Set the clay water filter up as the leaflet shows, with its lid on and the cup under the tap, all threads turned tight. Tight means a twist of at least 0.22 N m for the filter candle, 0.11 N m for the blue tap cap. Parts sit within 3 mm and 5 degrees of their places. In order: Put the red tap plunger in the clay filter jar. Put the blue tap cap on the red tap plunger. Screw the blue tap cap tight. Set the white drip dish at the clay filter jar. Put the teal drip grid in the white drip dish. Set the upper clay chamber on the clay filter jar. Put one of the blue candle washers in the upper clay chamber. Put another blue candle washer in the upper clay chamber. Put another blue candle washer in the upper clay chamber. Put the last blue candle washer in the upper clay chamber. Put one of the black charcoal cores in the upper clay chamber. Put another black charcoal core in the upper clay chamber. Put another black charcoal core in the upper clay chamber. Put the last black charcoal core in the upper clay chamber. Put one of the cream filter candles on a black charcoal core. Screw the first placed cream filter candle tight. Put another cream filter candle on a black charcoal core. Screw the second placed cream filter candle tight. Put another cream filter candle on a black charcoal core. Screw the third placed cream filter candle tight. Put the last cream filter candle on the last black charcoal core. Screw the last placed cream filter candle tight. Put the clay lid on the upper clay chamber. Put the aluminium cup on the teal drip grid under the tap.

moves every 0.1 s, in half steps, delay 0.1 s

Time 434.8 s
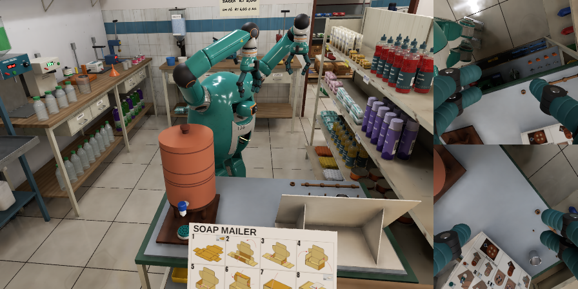C528 R533595546500600500569500573067t500457645i512541646m488542647e470571523 L600595620500600500589500453045t500532646i512469647m488469646e609560690

B506506530
B503503517
hold
hold
hold
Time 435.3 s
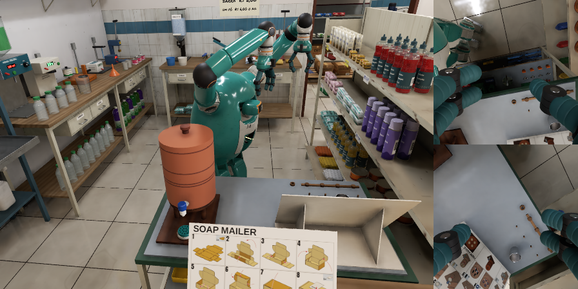C528 R546595550500600500561500579067t500457645i512541646m488542647e486571519 L606595630500600500593500463045t500532646i512469647m488469646e607560700

hold
hold
hold
hold
R509512493500498498500
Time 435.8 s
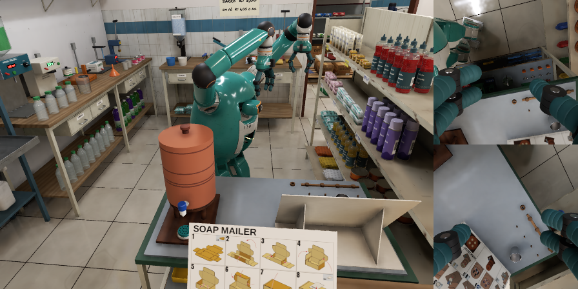C528 R546595549500600500561500579067t500457645i512541646m488542647e486571519 L605595630500600500593500462045t500532646i512469647m488469646e607560700

R522530485498498496500
R537552474497496492500
R550568464495494489500
R559580455494494487500
R567590452494492487500e510532483
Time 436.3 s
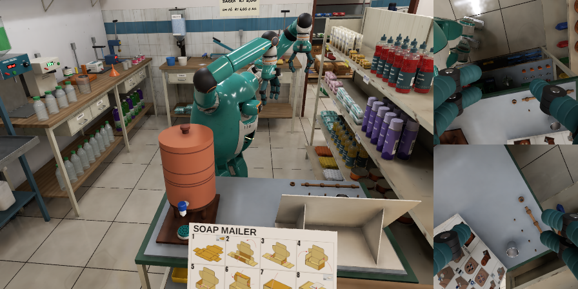C528 R554605544506600498559499581067t500457645i512541646m488542647e487575516 L605595629500600500593500462045t500532646i512469647m488469646e607560700

R569594452492492485500e510534483
R569592452492492485500
R569594450492492485500
R570594448492492485500
R571592450492492485500
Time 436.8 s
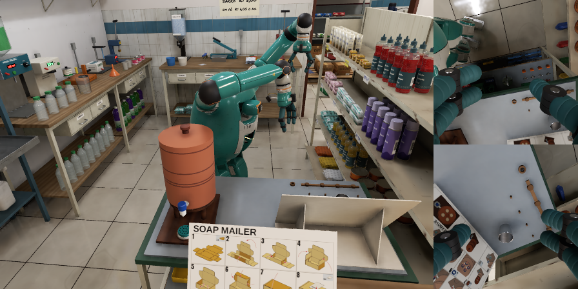C528 R573631530518598493552497585067t500457645i512541646m488542647e492586511 L605595630500600500593500462045t500532646i512469647m488469646e607560700

R569594450492492485500e527542489
R569594450490492483500e527542491
R569594450490494483500e531548492
R569592452490494485500
R571594450490492485500
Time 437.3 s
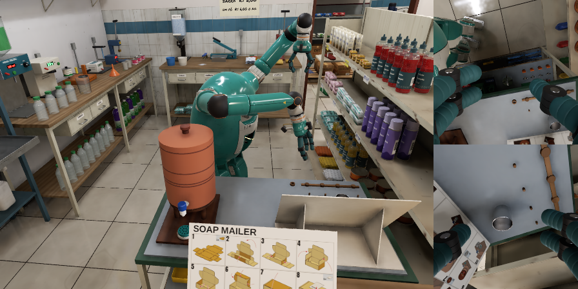C528 R591654518531594488546496589067t500457645i512541646m488542647e500599508 L605595629500600500593500462045t500532646i512469647m488469646e607560700

R571594450490492485500
R569594450490494485500
R563584454490494487500
R558576459492494487500e540550513
R543556469493496489500
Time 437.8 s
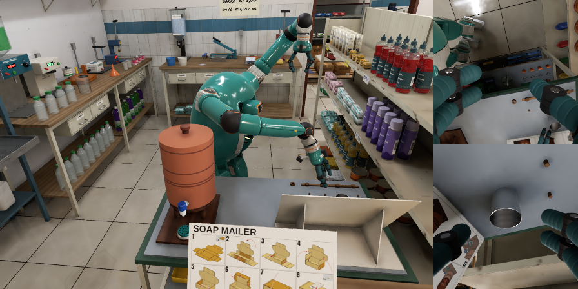C528 R612682503544588483539499592067t500457645i512541646m488542647e512616509 L605595629500600500593500462045t500532646i512469647m488469646e607560700

R528534479
R513516490498500496500
R504504498
hold
hold
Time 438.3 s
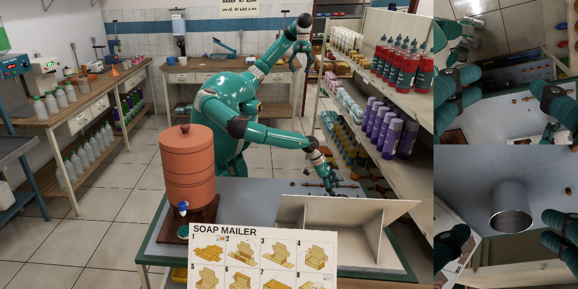C528 R619690498549585481537500593067t500457645i512541646m488542647e517622512 L605595629500600500593500462045t500532646i512469647m488469646e607560700

R508508497
R516518496
R522532497
R528540497
R530540495
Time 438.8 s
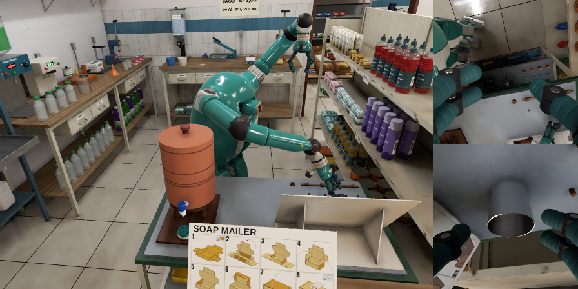C528 R621693498549585481537500593067t500457645i512541646m488542647e520625513 L605595629500600500593500462045t500532646i512469647m488469646e607560700

R526534495
R516524496
R508514497
R504504498
hold
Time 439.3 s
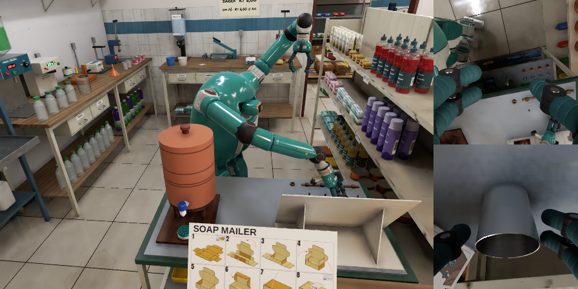C528 R627702496549585481537500593067t500457645i512541646m488542647e527632518 L605595629500600500593500462045t500532646i512469647m488469646e607560700

hold
Rt500509500i500492500m500492500
Rt500512500i500488500m500488500
Rt500512500i500488500m500488500
Rt500502500i500499500m500499500
Rt500504499i500498499m500497499
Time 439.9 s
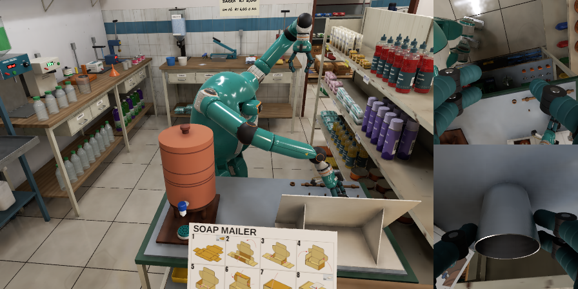C528 R628703496549585481537500593050t500466646i512533647m488533647e527632518 L605595629500600500593500462045t500532646i512469647m488469646e607560700

Rt500507498i500496499m500495498
Rt500508498i500494499m500493499
Rt500509498i500493499m500493499
hold
Rm500492499
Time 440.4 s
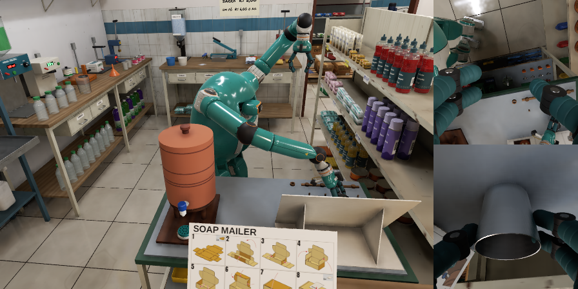C528 R628703496549585481537500593048t500467645i512532646m488533646e527632518 L605595629500600500593500462045t500532646i512469647m488469646e607560700

hold
R500494500
R500484500
R502464500
R500440500
R500418498e491450491
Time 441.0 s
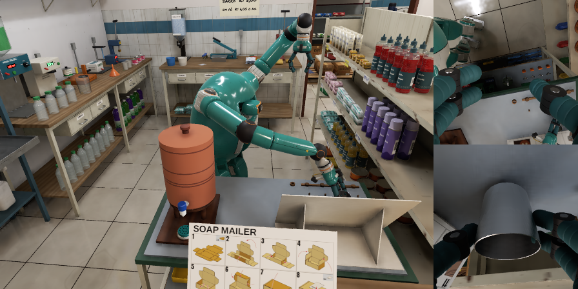C528 R628697496550585481537500593048t500467645i512532646m488533646e527630517 L605595629500600500593500462045t500532646i512469647m488469646e607560700

R500400498e491440493
R500390498e491442495
R500390498e494446497
R500388500e496446500
R500386498e498446504
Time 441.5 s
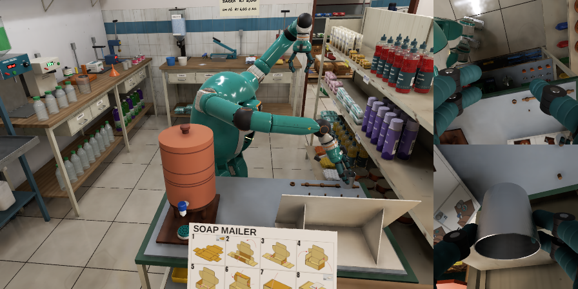C528 R627668496549585481537500593048t500467645i512532646m488533646e524615516 L605595629500600500593500462045t500532646i512469647m488469646e607560700

R500384498e501448508
R500388498e506450513
R500384498e510450517
R500386498e515450522
R500388498e519452528
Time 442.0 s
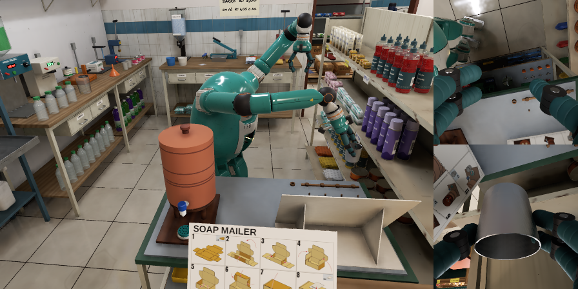C528 R627636496549585481537500593048t500467645i512532646m488533646e524600518 L605595629500600500593500462045t500532646i512469647m488469646e607560700

R502386498e524450535
R500392498
R500404500
R500420500
R500444500
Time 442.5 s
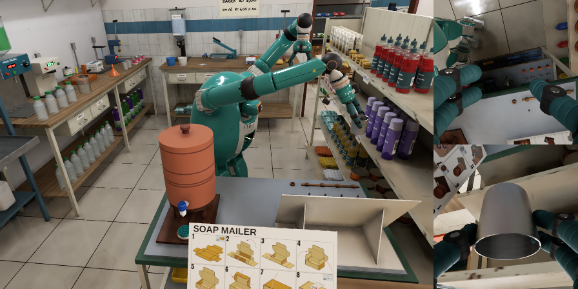C528 R627607495549585481536500593048t500467645i512532646m488533646e532587528 L605595629500600500593500462045t500532646i512469647m488469646e607560700

R502468498
R502488498
hold
hold
hold
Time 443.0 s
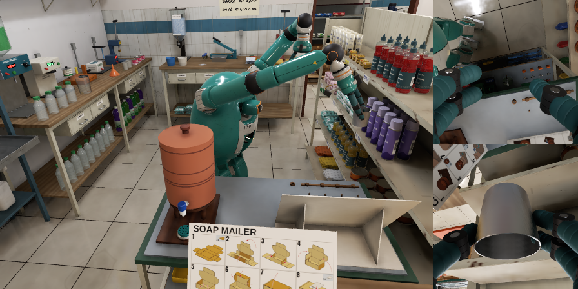C528 R627601495549585481536500593048t500467645i512532646m488533646e537584535 L605595629500600500593500462045t500532646i512469647m488469646e607560700

hold
B499500499
R500500500 B495497493
B487491481
B478484467
B469479455
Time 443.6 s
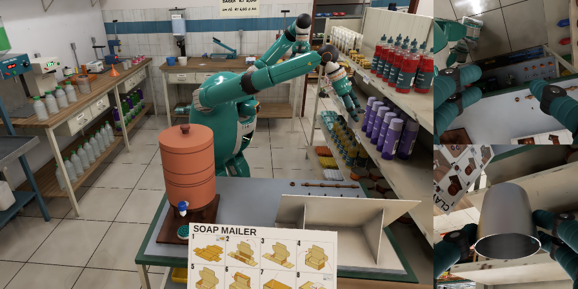C528 R618602491548585478540501592048t500467645i512532646m488533646e531584535 L602595626499600500591501459045t500532646i512469647m488469646e605560698

B462475445
B457471437
B454470433
B452469431
B453470433
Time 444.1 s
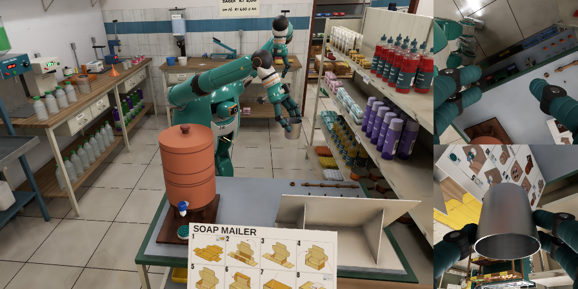C528 R553602474542585468560500580048t500467645i512532646m488533646e483584536 L569595609500600501579500439045t500532646i512469647m488469646e591560679

B456472436
B460475442
B467478451
B475483462
B483489475
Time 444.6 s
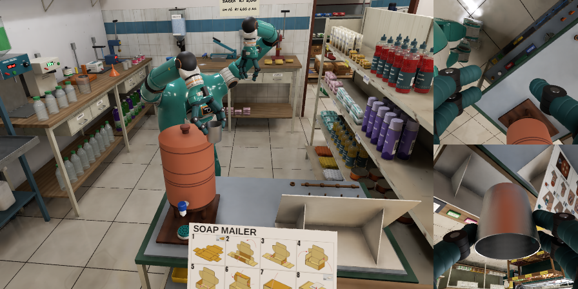C528 R490601472535585459576500565048t500467645i512532646m488533646e433584549 L535595601500600500564500423045t500532646i512469647m488469646e571560663

B493495489
B499497499
B499495503
B497490504
B495484505
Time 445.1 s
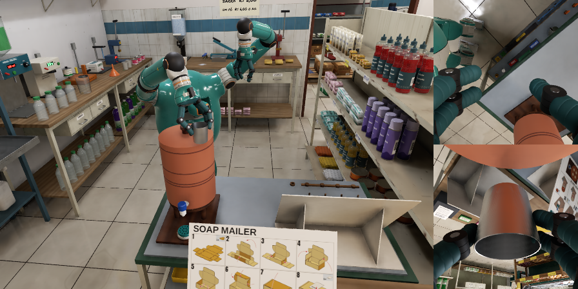C528 R482602472533585459578500563048t500467645i512532646m488533646e423584552 L530595600500600501562501422045t500532646i512469647m488469646e566560660

B493479506
B492475507
B491473509
B490470510
B489468510
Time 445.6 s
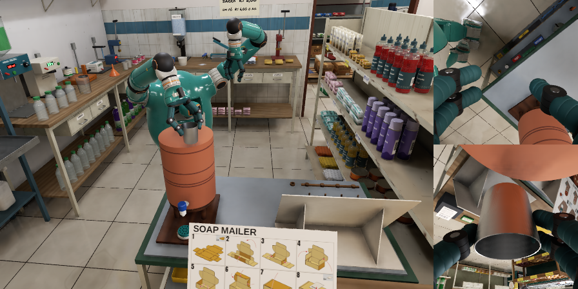C528 R473602472534585460576500565048t500467645i512532646m488533646e413584550 L518595601500600500564500423045t500532646i512469647m488469646e553560662

B489465511
B489464512
B489464512
B488464512
B489465511
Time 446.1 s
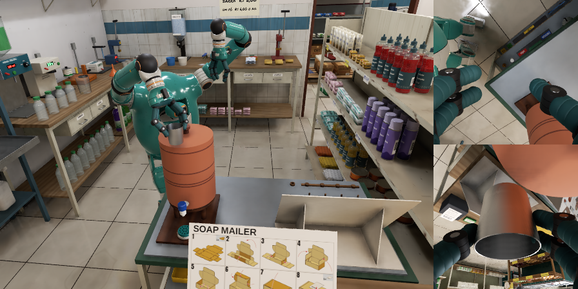C528 R460602471536585461573500568048t500467645i512532646m488533646e398584546 L499595601500600500567500426045t500532646i512469647m488469646e533560664

B489466511
B490467511
B490469510
B491473509
B493477507
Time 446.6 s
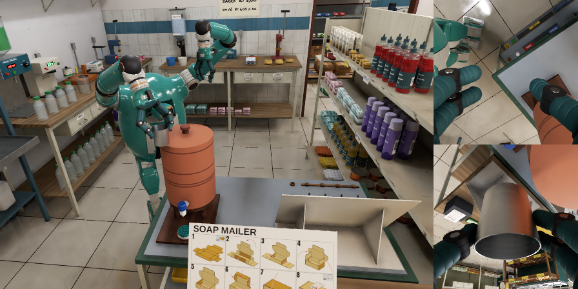C528 R449601469538585463570500571048t500467645i512532646m488533646e383584542 L482595601500600500570500429045t500532646i512469647m488469646e513560665

B494481506
B495485505
B497490504
B498495502
B500497501
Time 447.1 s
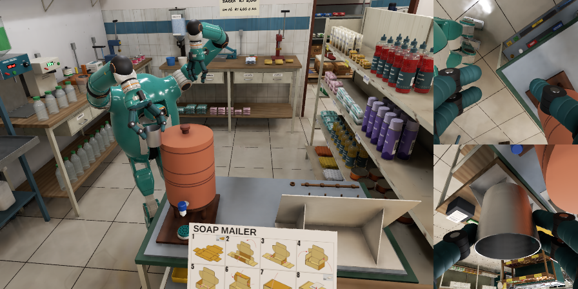C528 R443601468539585463569500573048t500467645i512532646m488533646e375584539 L474595601500600500572500430045t500532646i512469647m488469646e502560666

B502496503
B504492506
B506486509
B508481512
B509476516
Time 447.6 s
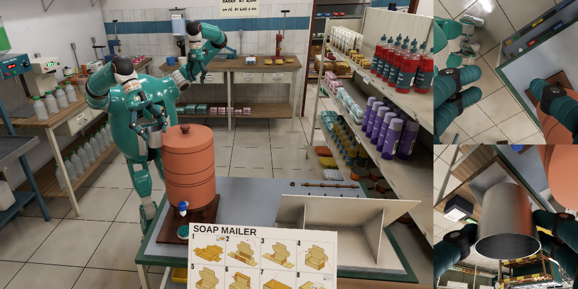C528 R445601466539585464567500574048t500467645i512532646m488533646e374584536 L473595599500600500573500432045t500532646i512469647m488469646e499560664

B511473519
B513471520
B514468522
B515466523
B516464524
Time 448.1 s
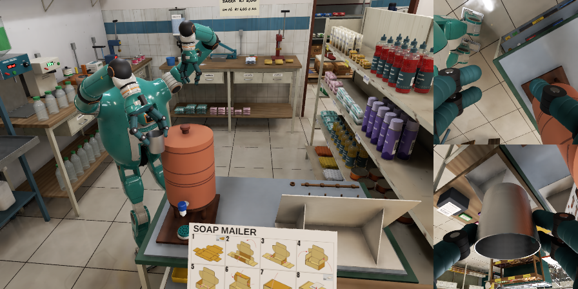C528 R448601456542585467561500579048t500467645i512532646m488533646e373584522 L466595591500600500578500438045t500532646i512469647m488469646e488560659

B516464525
B515465525
B515466524
B515467523
B514468522
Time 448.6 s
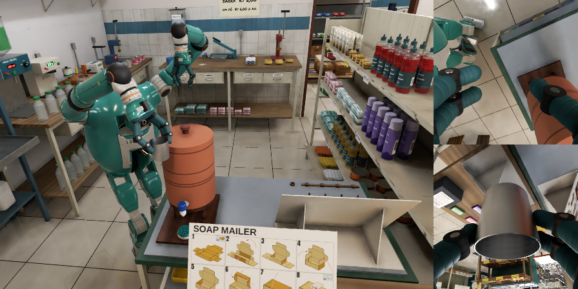C528 R454601444545585471554500584048t500467645i512532646m488533646e373584502 L458595580500600500584500446045t500532646i512469647m488469646e474560650

B512471520
B511475517
B509479514
B507483512
B506488509
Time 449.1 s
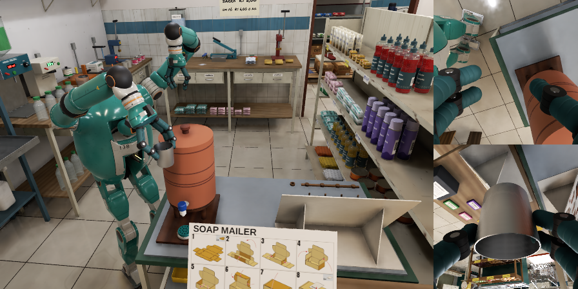C528 R458601436547585475548500588048t500467645i512532646m488533646e373584488 L454595572500600500587500451045t500532646i512469647m488469646e464560642

B504492505
hold
hold
hold
hold
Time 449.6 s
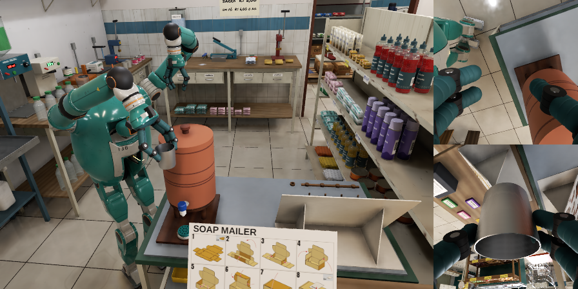C528 R459601434547585475547500589048t500467645i512532646m488533646e374584484 L453595570500600500588500453045t500532646i512469647m488469646e462560640

hold
hold
R496514504500494502500
R493530513500488502500
R486556518500482504500
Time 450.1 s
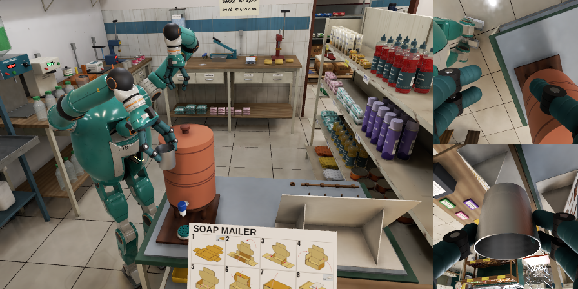C528 R459604435547585477544501590048t500467645i512532646m488533646e373584483 L453595570500600500588500453045t500532646i512469647m488469646e462560640

R481576524503474506500
R479592531503466506500
R478600535503462506500e447546456
R476602537503462506500
R476602537502462504500
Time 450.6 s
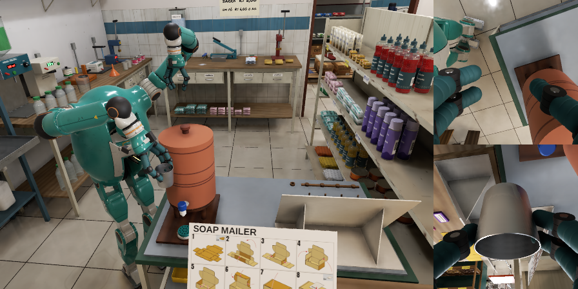C528 R454624442547588489520501598048t500467645i512532646m488533646e358595469 L453595570500600500588500453045t500532646i512469647m488469646e462560640

R476604535502462502500
R476606535504462502500
R478604535504462500500e470552483
R478602535502462498500
R476602535502462496500
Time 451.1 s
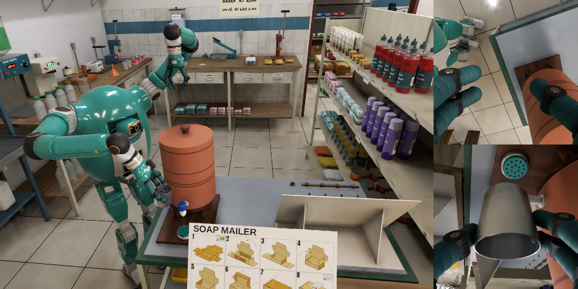C528 R447656454546588510480500598048t500467645i512532646m488533646e347610462 L453595570500600500588500453045t500532646i512469647m488469646e462560640

R476602535503462494500
R478596533503466494500
R481584528503470494500e486546500
R486564522502478496500
R492540515502486498500
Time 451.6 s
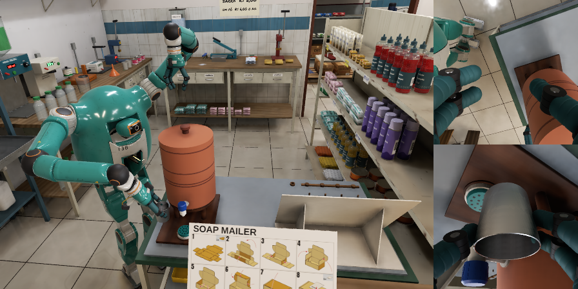C528 R441682463545585526450500587048t500467645i512532646m488533646e341626460 L453595570500600500588500453045t500532646i512469647m488469646e462560640

R495520509
R498506500
hold
hold
R508504497
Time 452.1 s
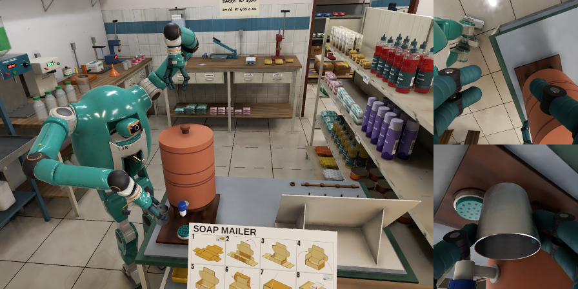C528 R441686464544585529447499585048t500467645i512532646m488533646e341629460 L453595570500600500588500453045t500532646i512469647m488469646e462560640

R517512492
R531518488498500500500
R541522485
R545522487498500500500
R545518491498500500500
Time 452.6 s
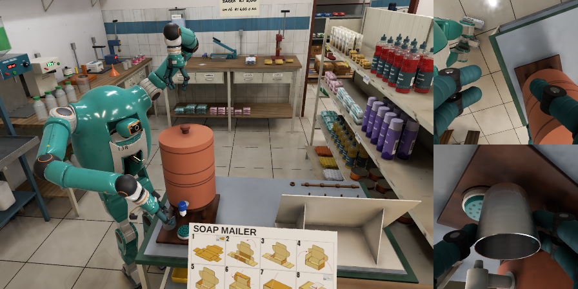C528 R448690461544585528446500584048t500467645i512532646m488533646e348632462 L453595570500600500588500453045t500532646i512469647m488469646e462560640

R542510495
R538506498
R536502500
R530502501
R522502501
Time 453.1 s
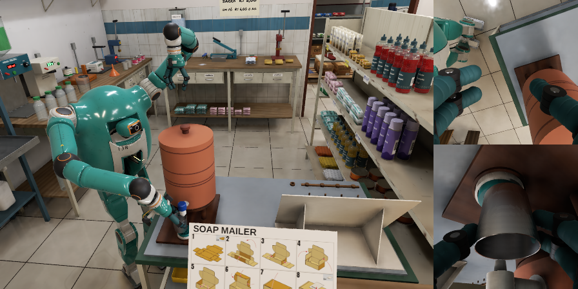C528 R459692460544585528446500584048t500467645i512532646m488533646e362634468 L453595570500600500588500453045t500532646i512469647m488469646e462560640

R514500500
R508500499
hold
hold
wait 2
R500504500498500502500
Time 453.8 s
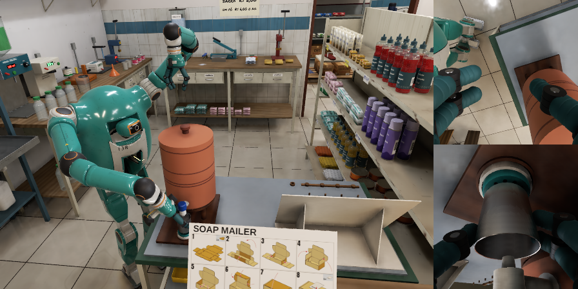C528 R462692460544586527446501584048t500467645i512532646m488533646e366635471 L453595570500600500588500453045t500532646i512469647m488469646e462560640

R500506502
R500508502498500500500
R500510500498500500500
R500508500
R500506500
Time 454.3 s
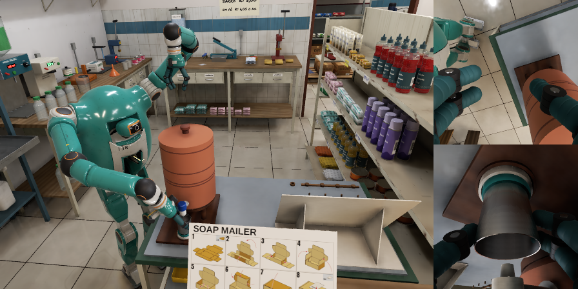C528 R462694461543586526446501584048t500467645i512532646m488533646e366635471 L453595570500600500588500453045t500532646i512469647m488469646e462560640

R500500500
hold
hold
hold
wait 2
Rt500504500i500497500m500497500
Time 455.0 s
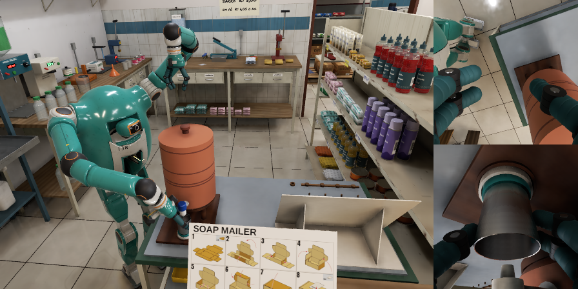C528 R462694461543586526446501584048t500467645i512532646m488532646e367635471 L453595570500600500588500453045t500532646i512469647m488469646e462560640

R500500502t500499500i500499500m500499500
Rt500498500i500502500m500501500
Rt500498500i500503500m500503500
Rt500497500i500504500m500504500
Rt500495500i500505500m500505500
hold
Ri500503500
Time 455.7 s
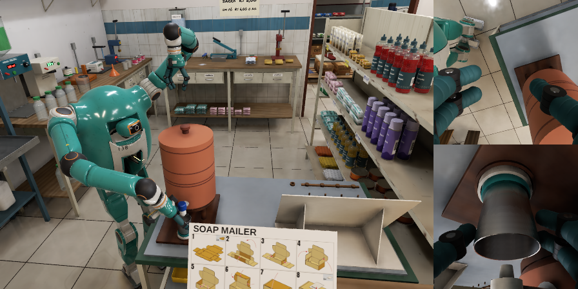C528 R462694461543586526446501584056t500463645i512536646m488536647e366635471 L453595570500600500588500453045t500532646i512469647m488469646e462560640

hold
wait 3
R491498495
R481496488502500500500
R465488478504500498500
R452476469
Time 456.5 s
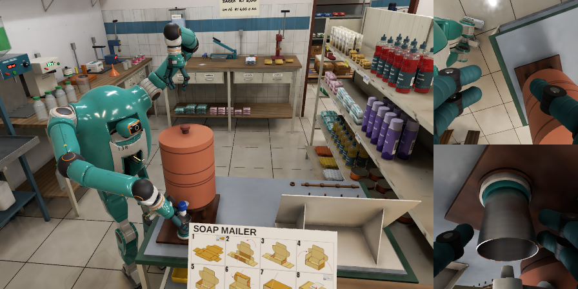C528 R459694459543586527446501584061t500460645i512538646m488538647e364635470 L453595570500600500588500453045t500532646i512469647m488469646e462560640

R443464462502500498500
R442460465
R453464473502498500500
R467472480
R485486490
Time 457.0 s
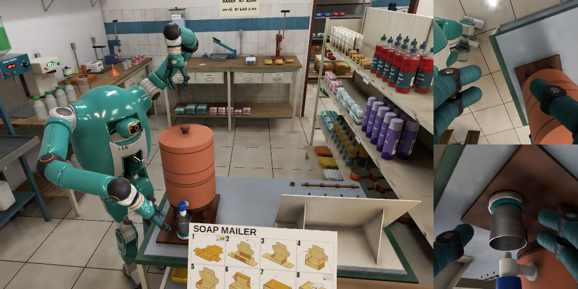C528 R445684450545585528446501584061t500460645i512538646m488538647e350632463 L453595570500600500588500453045t500532646i512469647m488469646e462560640

hold
hold
hold
hold
hold
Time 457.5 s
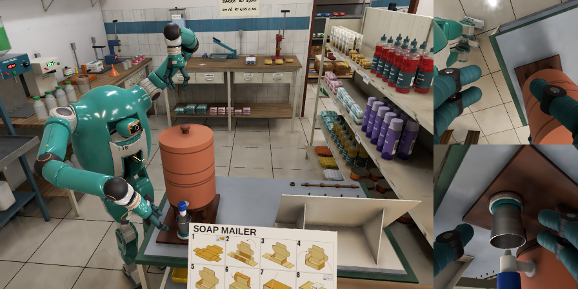C528 R444683449544585528446500584061t500460645i512538646m488538647e349631463 L453595570500600500588500453045t500532646i512469647m488469646e462560640

R500500500
hold
hold
hold
hold
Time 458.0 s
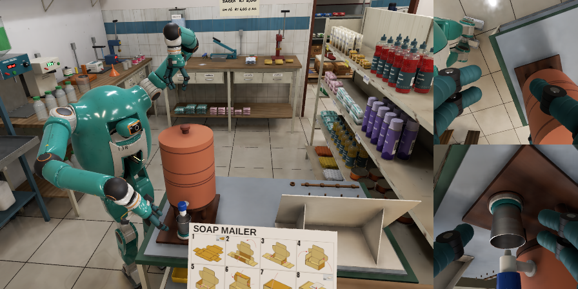C528 R444683449544585528446500584061t500460645i512538646m488538647e349631463 L453595570500600500588500453045t500532646i512469647m488469646e462560640

done
